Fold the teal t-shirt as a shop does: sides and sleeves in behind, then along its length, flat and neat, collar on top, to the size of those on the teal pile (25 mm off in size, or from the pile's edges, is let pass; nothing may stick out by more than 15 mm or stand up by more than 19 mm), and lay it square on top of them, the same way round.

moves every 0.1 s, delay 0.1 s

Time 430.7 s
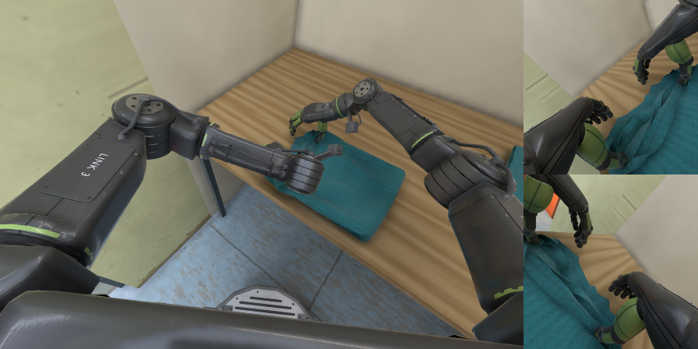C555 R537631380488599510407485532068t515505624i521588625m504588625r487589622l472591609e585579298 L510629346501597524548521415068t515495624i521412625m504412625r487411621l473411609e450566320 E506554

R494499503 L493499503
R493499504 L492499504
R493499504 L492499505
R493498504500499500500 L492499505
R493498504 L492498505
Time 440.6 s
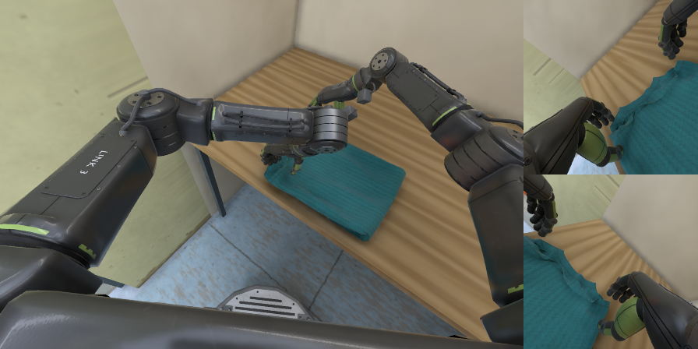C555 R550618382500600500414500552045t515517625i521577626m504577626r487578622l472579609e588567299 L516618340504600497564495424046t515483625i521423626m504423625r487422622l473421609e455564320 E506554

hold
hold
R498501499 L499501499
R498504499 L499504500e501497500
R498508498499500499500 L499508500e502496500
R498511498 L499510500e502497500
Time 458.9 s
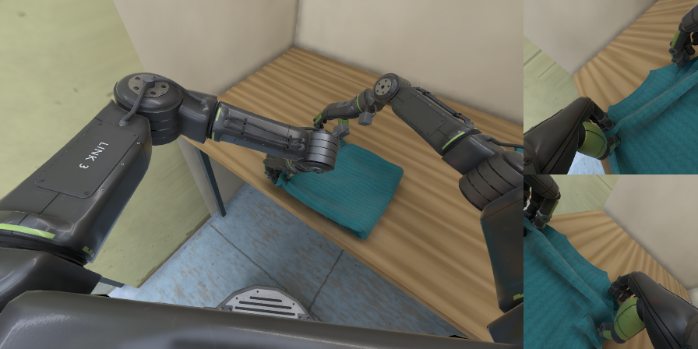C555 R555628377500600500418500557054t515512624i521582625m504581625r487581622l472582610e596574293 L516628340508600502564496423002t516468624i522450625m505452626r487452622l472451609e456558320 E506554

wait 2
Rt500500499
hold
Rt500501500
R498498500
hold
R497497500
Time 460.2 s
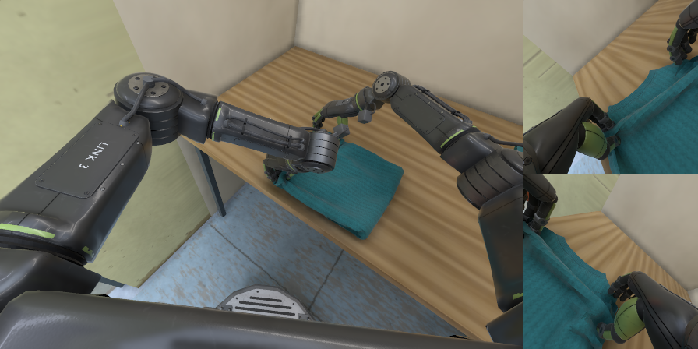C555 R554627378499600500418499557054t515512624i521581625m504581625r487582622l472583609e595574294 L516628340508600502564496423002t516468624i522450625m505452626r487452622l472451609e456558320 E506554

R497496500
R498496500
R498496500
R498495499
R498496499
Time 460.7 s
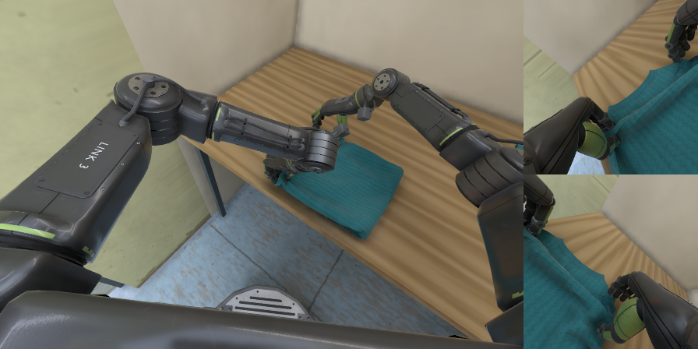C555 R554626378499600500418499557054t515512624i521581625m504581625r487582622l472583609e594573294 L516628340508600502564496423002t516468624i522450625m505452626r487452622l472451609e456558320 E506554

R499497499
hold
R499498499
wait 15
R499498498t500497500i500504500m500504500r500504500l501502500
R499499498500501499500
R500500497t500497500
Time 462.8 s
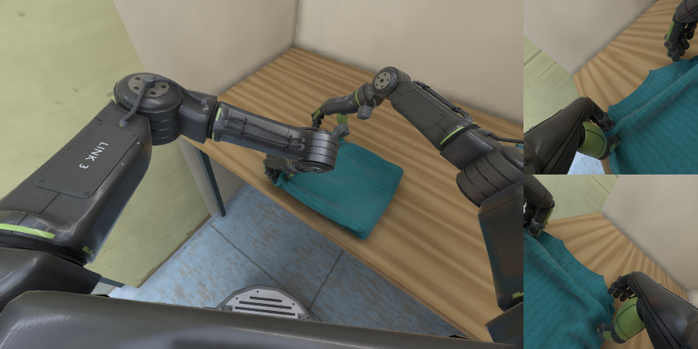C555 R553625378499600500418499557058t515511624i521583625m504584625r487584622l473585609e595573294 L516628340508600502564496423002t516468624i522450626m505452626r487452622l472451609e456558320 E506554

R500500497499501498500l500502500
R500501497499501498500l499502500
R500502497499501498500
R501504497
R500505497
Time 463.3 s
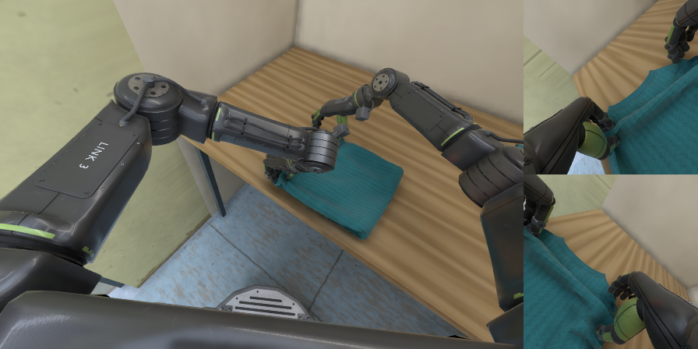C555 R554626377502600499419503559061t515509624i521585625m504585625r487586622l472587609e595573294 L516628340508600502564496423002t516468624i522450626m505452626r487452622l472451609e456558320 E506554

R500506497
R499506498
R499504499
R499503499
hold
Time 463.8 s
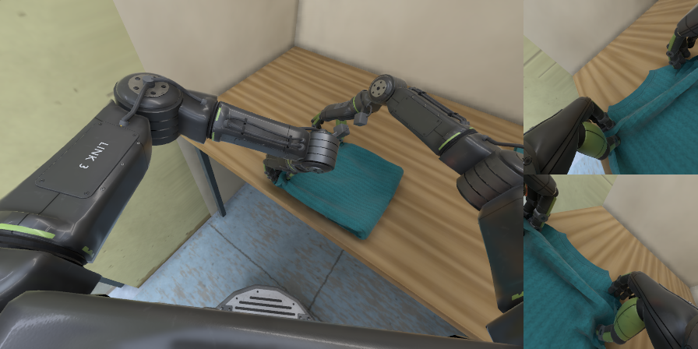C555 R555630377502600498419503559061t515509624i521585625m504585625r487586622l472587609e595575294 L516628340508600502564496423002t516468624i522450626m505452626r487452622l472451609e456558320 E506554

hold
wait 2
R499500499
R499501499
R499503499
R499503499
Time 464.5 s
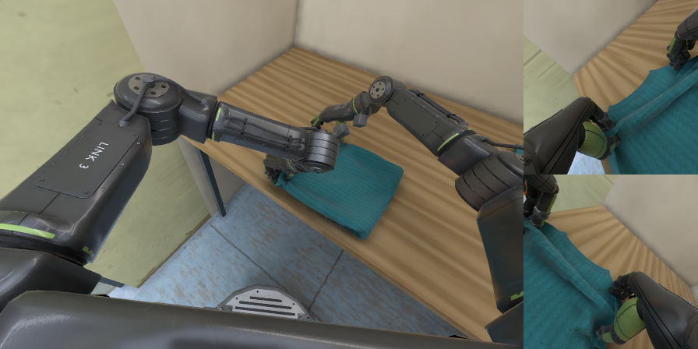C555 R555631377502600498419503559062t515508624i521585625m504585625r487586622l472587609e595575294 L516628340508600502564496423002t516468624i522450626m505452626r487452622l472451609e456558320 E506554

R499502499
R499502499t499501501
R500503498
R500503498
R500504499t499500500r500499500l500499500
R500504499t500508500i500495500m500498500r500494500l500494500
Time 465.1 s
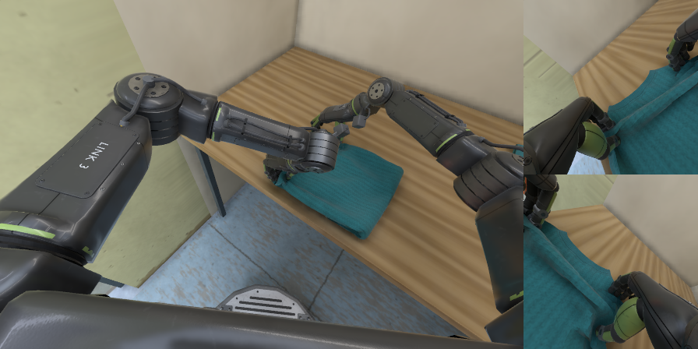C555 R554631377502600498419503559063t515507625i521585625m504585625r487585622l472587609e595575294 L516628340508600502564496423002t516468624i522450626m505452626r487452622l472451609e456558320 E506554

Rt501518499i500490500m500495500
Rt502527496i500486499m500493499
Rt501522497m500493499r500496500l500497500
Rt501512498i500493499m500492500r500491500l500492500
Rt500502500m500493500r500490500l500490500
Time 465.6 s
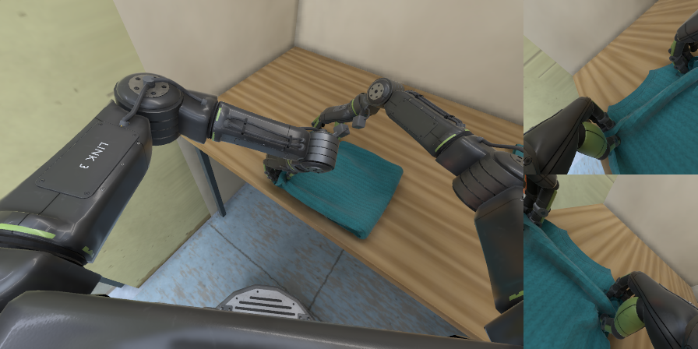C555 R555632377502600498419503559031t516527623i521570624m504577625r487576622l472578609e594576294 L516628340508600502564496423002t516468624i522450626m505452626r487452622l472451609e456558320 E506554

R499503498t500499500i500498500r500492500l500492500
Rt500498501m500496500r500494500l500495500
Rt500498501l500497500
Rt500498501i500500501
Rr500499500l500498500
Rm500498500r500498500
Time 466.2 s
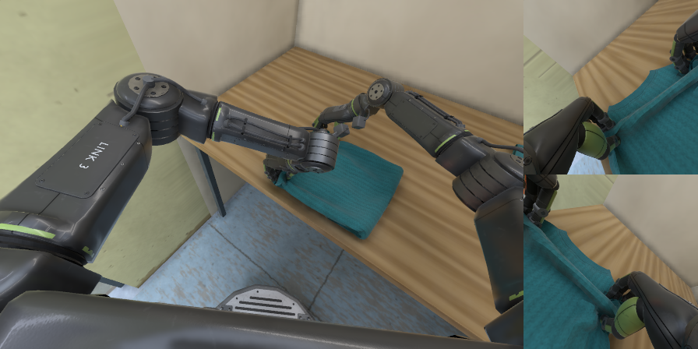C555 R554632377502600499419502559030t515525624i521569625m504572625r487566622l472568609e594576294 L516628340508600502564496423002t516468624i522450626m505452626r487452622l472451609e456558320 E506554

Ri500499500l500498500
Rm500497500
hold
Rr500499500
R501501498l500499500
R501499498
R501496498499500499500
R500493499i500499500
R499494499r500499500
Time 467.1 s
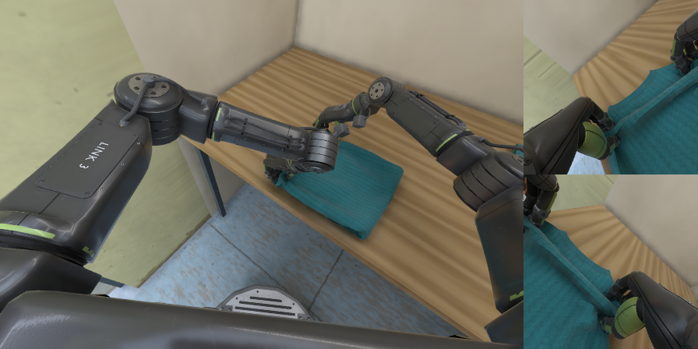C555 R555631377503600498419503559030t515524624i521569625m504570625r487564622l472566609e594575294 L516628340508600502564496423002t516468624i522450626m505452626r487452622l472451609e456558320 E506554

Rm500499500
Rl501499500
Rm500499500
Rl500499500
R499496499t500499500i500501500m500501500r500502500l500502501
R499490500499500500500t500492501i500509501m500509501r500511501l499511502
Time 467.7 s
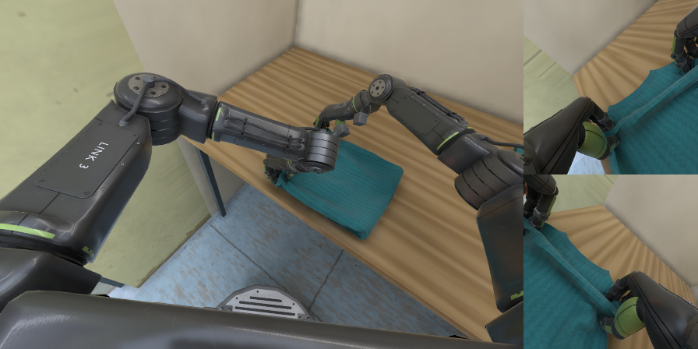C555 R555629377503600498419504559030t515524624i521568625m504569625r487563622l472565610e594574294 L516628340508600502564496423002t516468624i522450626m505452626r487452622l472451609e456558320 E506554

R498486501t500483501i500518501m500518501r500523501l499521501
R498486500t500482500i500520500m500519500r501519500l500520499
R499490499500500499500i500513499r501513499l502512497
R499492499r500508499l501507498
R499495498
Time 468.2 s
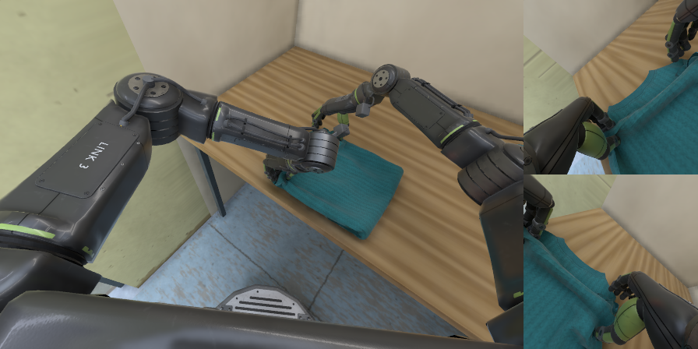C555 R554624377503600497419505559070t515505624i521590626m504590626r488587622l473589609e594572295 L516628340508600502564496423002t516468624i522450626m505452626r487452622l472451609e456558320 E506554

hold
Rl500501500
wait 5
R499499499t500505500i500496500m500495500r500496500l500496501
R499500499
R498501499i500496500r500496500
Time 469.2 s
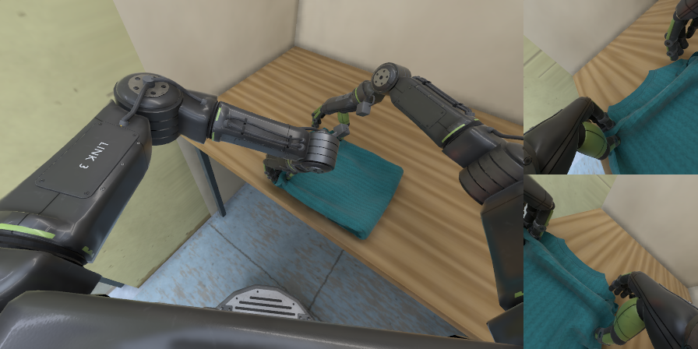C555 R554624377503600497419505559069t515505624i521589625m504589626r487590622l473590609e595572295 L516628340508600502564496423002t516468624i522450626m505452626r487452622l472451609e456558320 E506554

R498501499t501510500i500495500m500498499r500494500l499498499
R499502499t500501500i501500500m500499500r500498500l499502499
R499503499t500498500i501500500r500501500l499504498
R499503499i500501500r500502500l500503499
R499504499
